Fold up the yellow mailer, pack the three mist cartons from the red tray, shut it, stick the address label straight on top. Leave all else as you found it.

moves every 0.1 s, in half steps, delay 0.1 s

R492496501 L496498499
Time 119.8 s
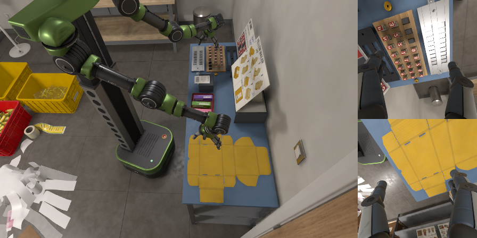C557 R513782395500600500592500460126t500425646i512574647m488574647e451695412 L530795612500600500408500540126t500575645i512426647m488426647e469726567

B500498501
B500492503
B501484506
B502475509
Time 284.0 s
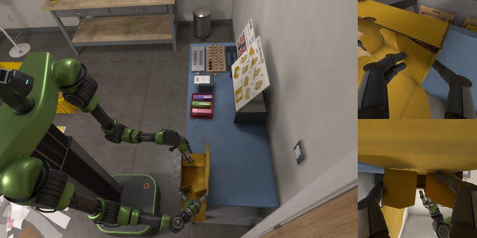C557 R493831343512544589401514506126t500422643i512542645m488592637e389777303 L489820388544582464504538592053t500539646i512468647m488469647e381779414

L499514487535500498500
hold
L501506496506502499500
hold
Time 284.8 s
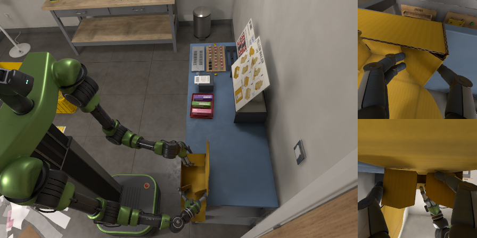C557 R493831343512544589401514506126t500422643i512542645m488592637e389777303 L489823387545588484505515599055t500540646i512468647m488469647e384779411

L500514502513500499500t500481496
L500516502515500499500t500482497i500509499m500507499
L499516504513500499500t500483497i500506499m500504499
L499518504510500500500i500506499
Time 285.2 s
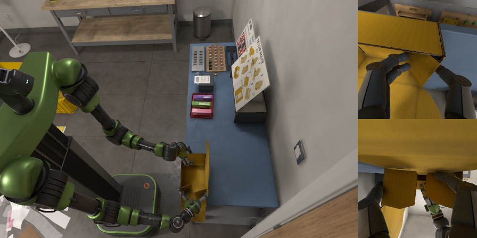C557 R493831343512544589401514506126t500422643i512542645m488592637e389777303 L489824389545589491504507600039t500533644i512474646m488479645e384779411

L499518506506500501500t500485497m500502499
L499516506504500501500t500482496i500510498m500506499
L498516508t500483496i500510498m500507499
L500516508t500483496i500511498m500507499
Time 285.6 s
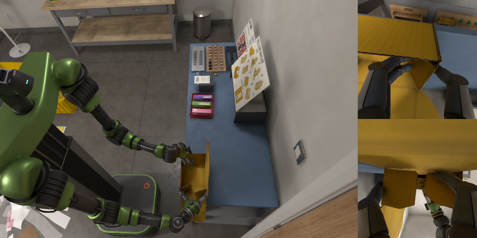C557 R493831343512544589401514506126t500422643i512542645m488592637e389777303 L489826390545589495504503600028t500526643i512479645m488483644e385779410

L500514510t500483495i500511497m500507498
L500512508t500483495i500510497m500507498
L500510508t500484496i500509498m500508498
L500510508t500485496i500509498m500509498
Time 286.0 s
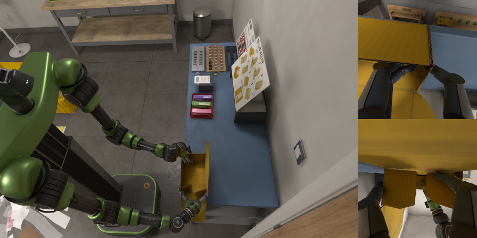C557 R493831343512544589401514506126t500422643i512542645m488592637e389777303 L489828392545589496504503600013t500518642i512486644m488489643e384779411

L500508508496500501500t500485496i500510497m500511497
L500508510494500501500t500485495i500512496m500513495
Lt500485495i500514495m500515494
Lt500485494i500515494m500517492
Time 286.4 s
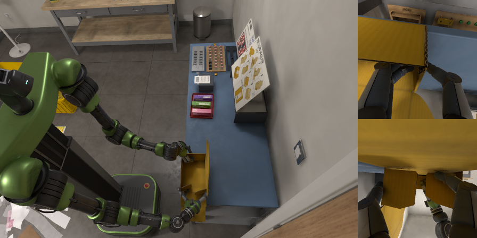C557 R493831343512544589401514506126t500422643i512542645m488592637e389777303 L489828393545589494505505600009t500514642i512487645m488488644e383779411

L499508504t500485494i500516494m500519492
Lt500484494i500517493m500520491
hold
Lt500483493m500520490
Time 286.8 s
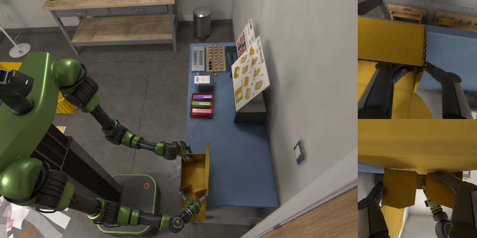C557 R493831343512544589401514506126t500422643i512542645m488592637e389777303 L489828393546589493505505600007t500513642i512488645m488489644e383779412

hold
hold
Rt500487494i500501502m500511492 Lm500521489
Rt500481489i500501503m500516486
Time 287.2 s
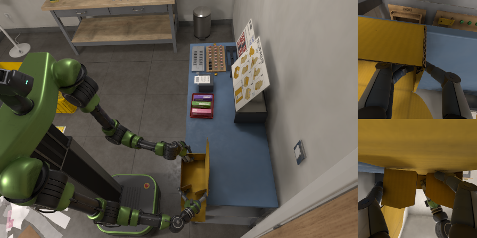C557 R493831343512544589401514506126t500421643i512542645m488592637e389777304 L489828394546589493505505600007t500512642i512488645m488489644e383779412

Rt500476483i500499503m500516485
Ri500499503m500506494
Rt500493495i500501503m500501499
Rt500500501i500503503
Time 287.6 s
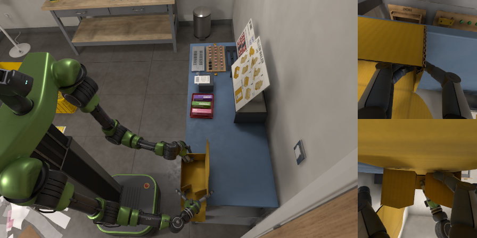C557 R492831343512544589401514506126t500397627i512540646m488604628e389777304 L489828394546589493505505600007t500512642i512488645m488489644e383779412

Ri500505502m500499500 Lt500484493m500522488
Rt500502502i500507501
Ri500509501
Ri500511500m500503497
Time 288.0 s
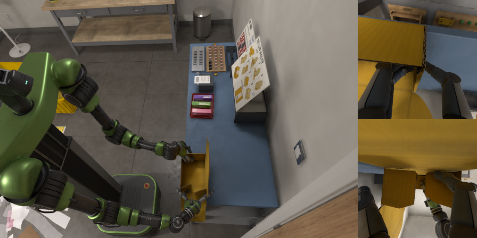C557 R493831343511544589401513506126t500398629i512541647m488599632e389777303 L489828394546589493505505600007t500513642i512488645m488489644e383779412

Ri500512500
Ri500513500m500505496 Lt500485494m500523487
Ri500514500
Ri500513500m500503497
R494512507i500512501m500499501
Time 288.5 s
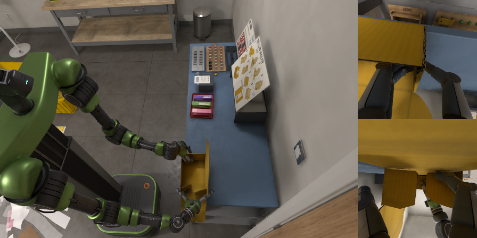C557 R493831343512544589401514506126t500399629i512543646m488602630e389777304 L489828394546589493505505600007t500513642i512488645m488489644e383779412

R495504503i500510501
R496494499i500508502
R497486495i500507502
R495482485i500506502
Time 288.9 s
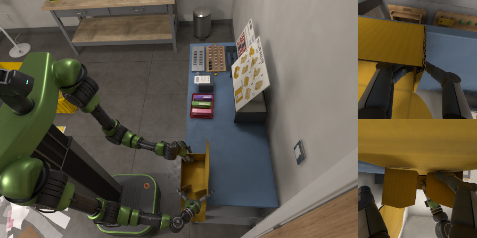C557 R493830343512545589401514506126t500399629i512544647m488601630e389777304 L489828394545589493505505600006t500512642i512489645m488490644e383779412

R496482466i500500501m500500499
R496486450i500495499
R496490439m500502498
R494486431t500503503i500496499m500505496 Lt500486495m500523486
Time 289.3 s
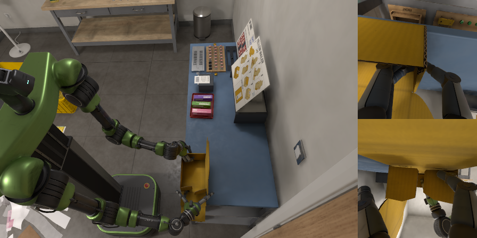C557 R493828338513545588401516506126t500399629i512547648m488599632e387778303 L489828394545589493505505600006t500513642i512489645m488490643e383779412

R486478423t500504503
R475468416t500504504m500503498
R462460417m500499501
R443454429t500502502
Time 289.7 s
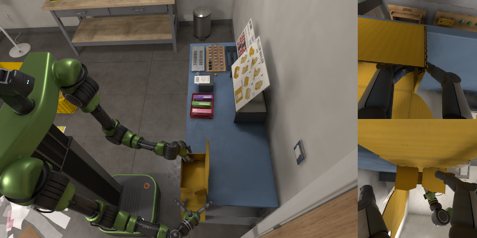C557 R491825325513545588402516507126t500403632i512543647m488603629e386778300 L489828394545589493505505600006t500513643i512490645m488490643e383779412

R420444446m500499500
R399440459
R389436467m500502498
R405446475m500504496
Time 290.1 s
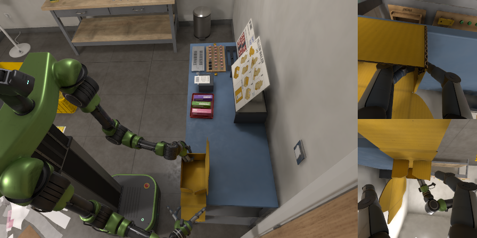C557 R479816315514545588402516507126t500404634i512543647m488599632e376779302 L489828394545589493505505600006t500513643i512490645m488491643e383779412

R442466486
hold
hold
hold
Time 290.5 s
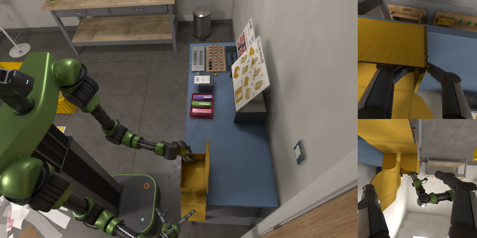C557 R467809311514545588402516507126t500405634i512543647m488599632e367780306 L489828394545589493505505600006t500513643i512490645m488491643e383779412

R542428514515520473500t500497496i500496499m500499499 Li500513494m500523486
R580356525531540448500t500505502i500488500m500490505
R597298523549558433500i500488500m500491504
R587286506558564438500t500507504i500488500
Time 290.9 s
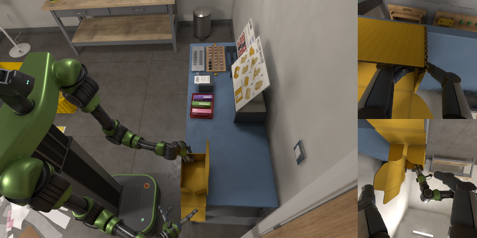C557 R473800313526537589405527516126t500405633i512539647m488595635e366780307 L489828394545589493505505600006t500513643i512490644m488491643e383779412

R566296483569566453500t500509506i500488500m500497501
R550320465571564468500t500514509i500488500m500490506
R542372454560562488500t500513508i500488500m500486508
R539422450544562504500t500513505i500494500m500487507
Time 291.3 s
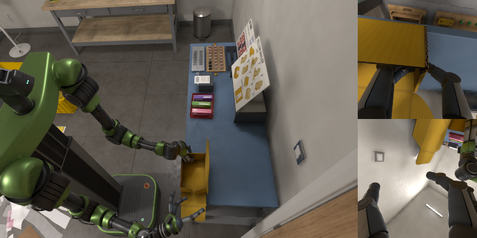C557 R487765312562494578430539559122t500416640i512524647m488586639e359780309 L489828394545589493505505600006t500514643i512490644m488491643e383779412

R535462449533560516500t500513502i500496500m500488504
R529482447528560521500t500512501i500498500m500490502 Lm500524485
R524496444527558525500t500512500m500487501
R518506443530558528500t500511500m500488500
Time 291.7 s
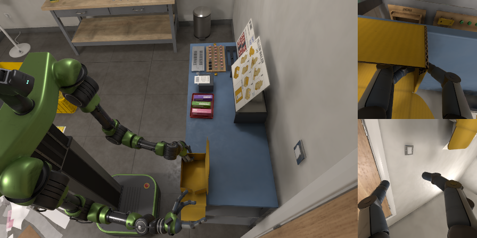C557 R494755303585483549454520586094t500433646i512517647m488570647e355779309 L489828394545589493505505600006t500514643i512490644m488491643e383779412

R516530457545550533500t500511500m500489500
R513556479560540541500t500511500m500489500
R513590515571528554500t500511500m500488500
R506616551575516565500t500511500m500489500
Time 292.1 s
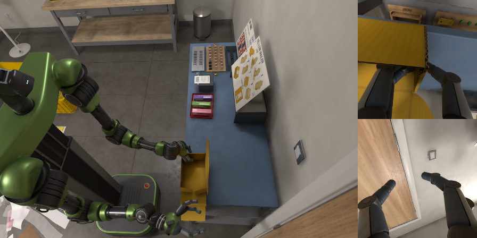C557 R498759294598492519480491598072t500447646i512517647m488555647e355779307 L489828394545589493505505600006t500514643i512490644m488491643e383779412

R494634595574504577500t500511500m500489500
R479642631570492587500t500511500m500488500
R454638666564480593500t500512500m500488500
R430626691560468601500t500512500m500488500
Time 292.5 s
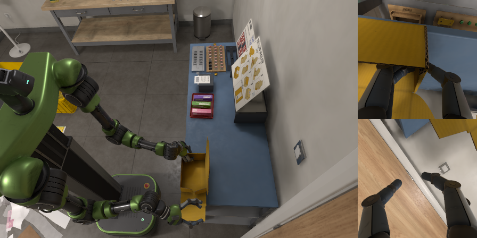C557 R498780306596524516499447585052t500460646i512517647m488542647e361780306 L489828394545589493505505600006t500514643i512490644m488491643e383779412

R395600709553454605500t500512500m500488500
R375572707548446602500t500513500m500488500
R398540651532456573500t500511500m500487500
R440516580t500506500m500489500
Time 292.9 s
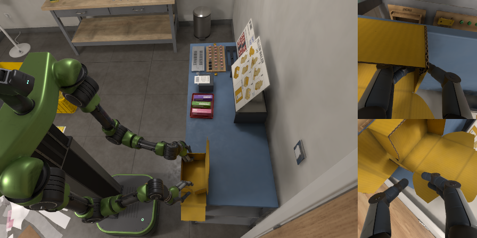C557 R483800340563561548521427566030t500475646i512517647m488527647e371780307 L489828394545589493505505600006t500514643i512490644m488491643e383779412

R477504525506488516500t500504500m500494500
Rt500503499i500498499m500499499 Lt500486495i500512495
Rt500501500i500500499m500498500
hold
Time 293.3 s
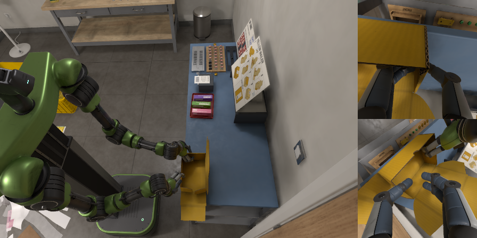C557 R475802350545567559526427563018t500482646i512516647m488518647e375780308 L489828394545589493505505600006t500514643i512490644m488491643e383779412

Ri500501500 L497506503t500490497i500507497m500517490
L497508505t500493498i500503499m500512494
L495510505500502500500t500495499i500501500m500509496
L495512505t500496500i500499501m500506498
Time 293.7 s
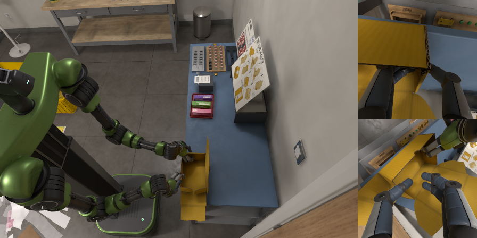C557 R475802350545567559526427563017t500482646i512516646m488516647e375780308 L489828394545589493505505600007t500515644i512490644m488492642e383779412

L495512505t500497500i500499501m500505499
L497512505t500498499i500499500m500504499
Li500499500m500503499
Lt500499499
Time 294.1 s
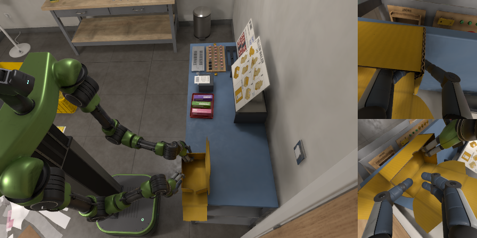C557 R475802350545567559526427563017t500482646i512517646m488516647e375780308 L489829394545589493506505600009t500515645i512488645m488490643e382779412

Lt500498500i500501500m500505499
Lm500505499
hold
Li500501500
R503500505500498500500 Lm500505499
R526504521496482501500
R552506539491466504500
